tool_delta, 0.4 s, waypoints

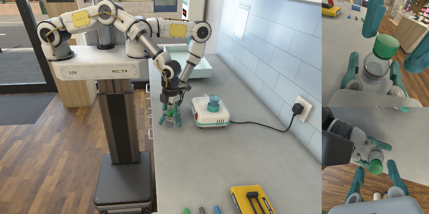R 37 494 694, 0 100 0, 66 0 -75, 52. L 39 557 686, -18 26 -95, -98 0 19, 72. Camera 1496, 0 56 83, 100 1 0

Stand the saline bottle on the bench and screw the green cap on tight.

R499499486500500500500 L500500482500500500500
